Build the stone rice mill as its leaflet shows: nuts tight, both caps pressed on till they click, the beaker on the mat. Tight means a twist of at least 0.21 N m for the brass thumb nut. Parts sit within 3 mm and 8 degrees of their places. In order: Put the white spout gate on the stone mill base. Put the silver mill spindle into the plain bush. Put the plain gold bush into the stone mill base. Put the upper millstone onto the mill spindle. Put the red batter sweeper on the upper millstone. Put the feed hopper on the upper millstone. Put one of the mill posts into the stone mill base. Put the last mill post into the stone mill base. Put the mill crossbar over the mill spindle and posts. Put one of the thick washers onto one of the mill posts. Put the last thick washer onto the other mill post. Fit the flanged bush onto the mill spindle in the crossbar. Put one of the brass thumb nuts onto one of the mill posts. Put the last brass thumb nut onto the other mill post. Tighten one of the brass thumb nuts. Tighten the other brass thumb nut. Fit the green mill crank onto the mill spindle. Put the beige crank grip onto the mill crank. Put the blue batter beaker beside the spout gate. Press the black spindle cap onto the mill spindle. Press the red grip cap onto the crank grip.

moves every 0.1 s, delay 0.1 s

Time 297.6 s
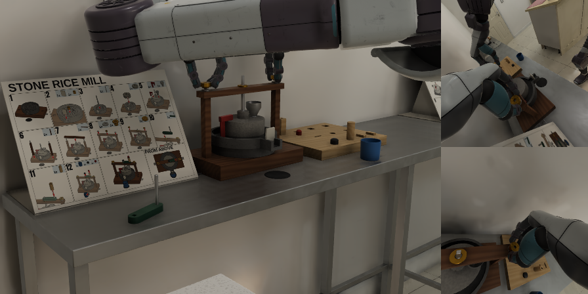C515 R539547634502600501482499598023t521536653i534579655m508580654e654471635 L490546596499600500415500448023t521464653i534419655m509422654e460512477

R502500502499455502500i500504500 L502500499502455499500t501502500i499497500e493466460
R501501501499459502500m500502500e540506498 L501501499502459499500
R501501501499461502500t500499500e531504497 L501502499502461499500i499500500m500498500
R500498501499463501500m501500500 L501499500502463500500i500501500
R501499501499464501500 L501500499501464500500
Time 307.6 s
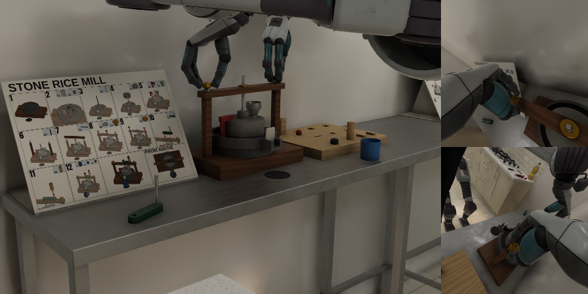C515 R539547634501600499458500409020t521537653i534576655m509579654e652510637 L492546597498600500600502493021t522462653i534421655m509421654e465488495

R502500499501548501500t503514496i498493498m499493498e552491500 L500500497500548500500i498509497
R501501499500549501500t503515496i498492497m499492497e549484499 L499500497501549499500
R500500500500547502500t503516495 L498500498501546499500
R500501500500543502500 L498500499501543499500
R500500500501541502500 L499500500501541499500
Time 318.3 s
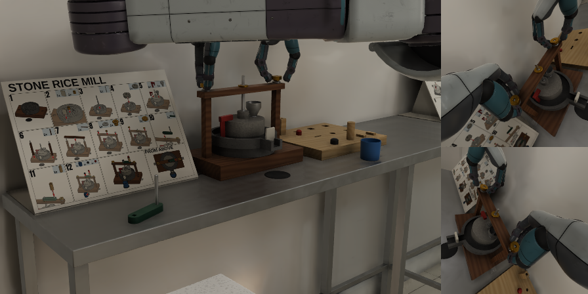C515 R540548634501600502401500515030t521533653i534584655m509583654e680488636 L491546596499600501520501402029t522467653i534417655m508417655e457504461

R499499502499463501500e489525503 L502500501500462501500
R499500502499460500500e480539504 L502500501500460501500
R499500502499458500500e472550503 L502500502500458501500
R499501502498454500500e457553502 L501500502499454501500
R499501501499447499500e445540500 L501500503499447501500e514497559
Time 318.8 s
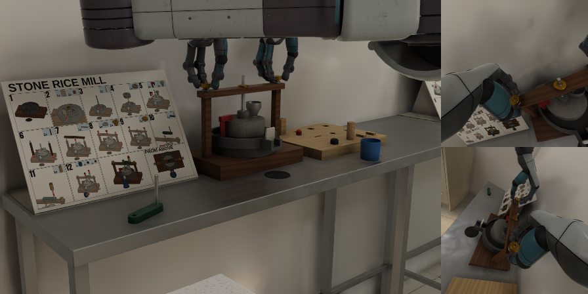C515 R539547634499600501414500450030t521533653i534584655m509583654e673503637 L492546596500600502577501437030t521467653i534417655m509417654e459503473

R499501500499448499500 L502500502499449501500e516493557
R498499500499459499500 L501499502499459502500e515482546
R499499500500474499500 L500498500498474502500e510479529
L501498499499488501500
R501499499500496499500
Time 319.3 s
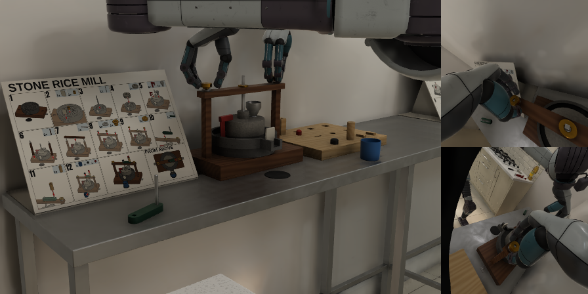C515 R539548635499600499464499407030t521533653i534584655m509583654e652513637 L492546597499600501600501499030t521467653i534417655m509417655e465498495

hold
R499500500500500499500
hold
R500500500
Rt500503500i500495499m500497500 Lt500497500i500503500m500504500e501495501
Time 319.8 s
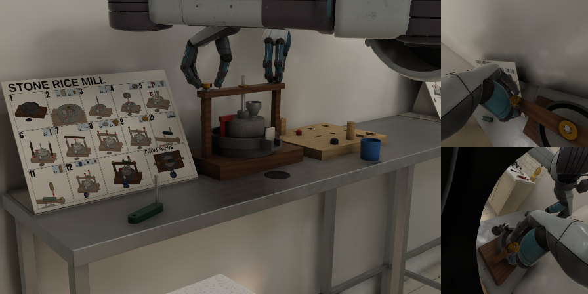C515 R539547635500600499465499406030t521533653i534584655m509583654e650513637 L492546597499600501600501500030t521467653i534417655m509417655e465497496

Rt500504500i500494499m500495500 Lt500495500i500505500m500505500e501491501
R500500499t500504500i500494500 Lm500505500
Rt500504500i499496500m500495500 Lt500496500i500505500m500499500
Rt500502500i499500500m500499500 Lt500498499i499501499m499502499
Rt501509498i499497499m500497499 Lt501492498i499504499m499505498
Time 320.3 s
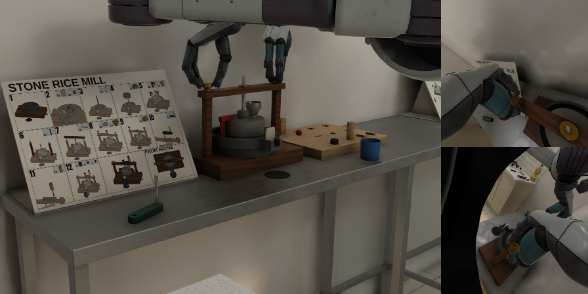C515 R539547634500600499465500406023t521536653i534578655m509579655e650513637 L492545597499600501600501499023t522464653i534421655m509420655e465495496

Rt502516495i499494498m499494497 Lt501486496i499507498m499509497
Rt502517495i499493498m499493497 Lt501489497i499506499m500506498
Rt501517495i499491497m499491496 Lt501489497m500506498e501494501
Rm500491497 L499500500t501488497
Li499506498m500506498e501487500
R500500499
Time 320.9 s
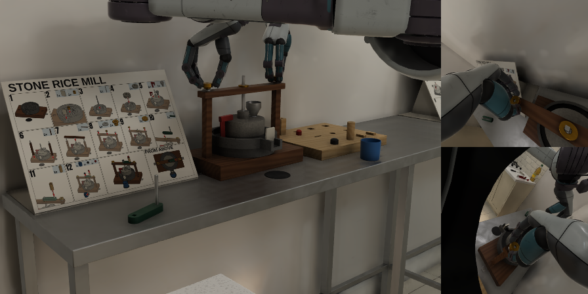C515 R539547634500600499465499406020t521538653i534578654m508578654e651513637 L492545597499600501600501499021t522463653i534422655m509421654e465493495

R500500499500510500500 L499500500500509500500t501487497m500507498e498481491
R500501500500527500500 L500501500499527500500
R501501501501543500500 L500500498499543500500t501486496i499506498
R501501500501551500500e555486500 L500501497500551499500t501484496i499507498m499508497
R500501499500552501500e554464500 L498501498501552499500i499508498
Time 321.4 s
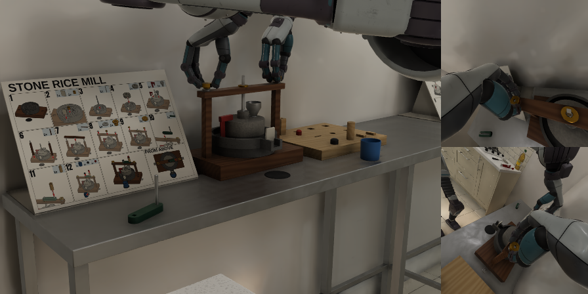C515 R539548634501600500438501422020t521538653i534578654m509578654e659513637 L492546597498600499595501469021t522463653i534422654m509422654e463487487

R500500500500548502500e547462498 L498501498501548499500
R501501500500543502500 L498501499501543499500
R501501501500540502500 L499501500501540499500
R500501501501540501500 L498501500501540499500
R500501500501539501500e508488499 L498501500501539498500e497508475
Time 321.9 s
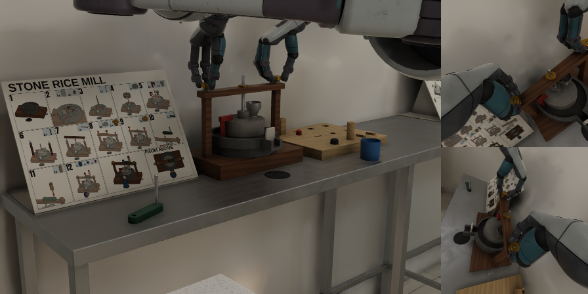C515 R539548634501600500400501490020t521538653i534578654m509578654e678500637 L492546596498600500544501410020t522463653i534422655m509422654e458490466

R500501500501539501500 L497501500501539498500
R500501500501538501500 L498501500501538499500
R500502501501538500500 L498502501500538499500e500507501
R499502501501538500500 L499502501500538499500
R499502501501540499500e470494504 L499501502500540499500e501528516
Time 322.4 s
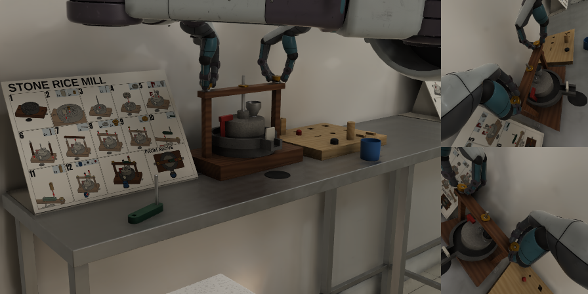C515 R539548634500600500415500553020t521538653i534578654m509578654e677497637 L491546596498600502480501402020t522462653i534422655m509422654e457494460

R499502501501542499500 L499502501500542499500e503546526
R499501501501545499500 L498502501499546499500t500484495e507554537
R499501501501551499500 L498502501499552500500e512545551
R499501500501553499500e442495499 L499502501498553500500
R499501500501544498500e448483496 L500502501498545500500
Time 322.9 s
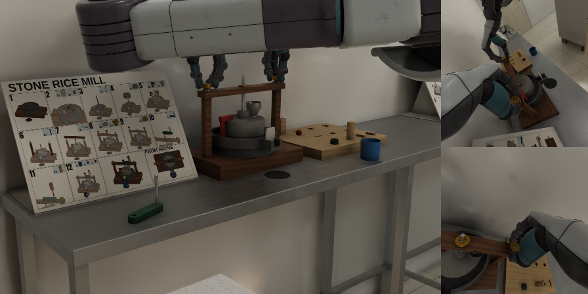C515 R539548634499600500474500597020t521538653i534578654m509578654e659495638 L491546596499600503418501443020t522462653i534422655m509422654e460513474

R500501500501531498500e463476495 L500501501498531500500
R501500500501516498500 L500501500499516500500
R501501500501506499500
R500501500t503517495 L500501500499501501500
hold
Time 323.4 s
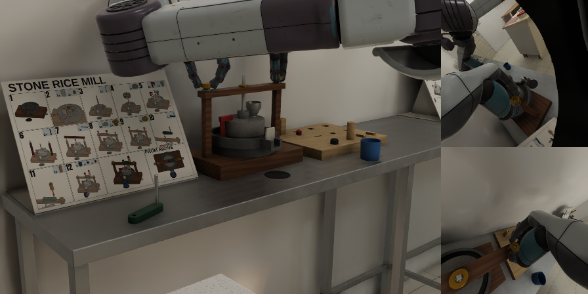C515 R539548634501600501521499598020t521538653i534578654m509579655e644488637 L491546596501600502401501486020t521462653i534422655m509422654e463514488

Rt503515496i499493498 Lt500486496i499507498m500507497
Rt501507499i499497500m500496499e501496500 Lt500494498i499503499m500503499
R499500500t499500500i500501500m500501500e499490499 L499501500t500501500i500499500m500499500
R500500500500487500500t500499500e513484500 L499501500500487500500
R500501500499469500500m500501500 L499501500500469500500i500499500m500499500
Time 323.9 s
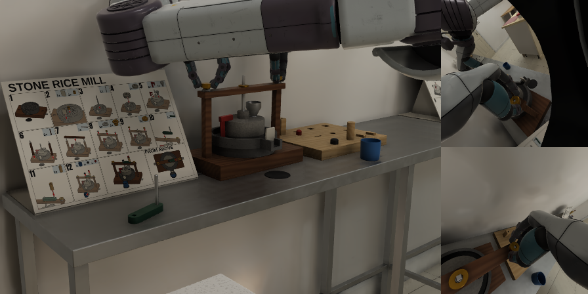C515 R539548634501600502521498598022t521537653i534578655m509579655e644486637 L491546596500600501401500486022t521464653i534422655m509421654e463514488

R502500501499456500500t500499500i500501500m500501500 L500500498500455500500t500501500i500499500m500499500
R502498501500451501500t500499500i500502500m500502500 L501497498501451500500i500498500m500498500e489491450
R503498501500451501500t500498500i500503500m500503500 L502498499502451500500t500503500i500497500m500497500e490483451
R502499501500454501500i500502500m500502500 L501499499502454500500t500502500m500498500
R501501501499457501500i500501500 L501501499502457499500t500501500i500498500
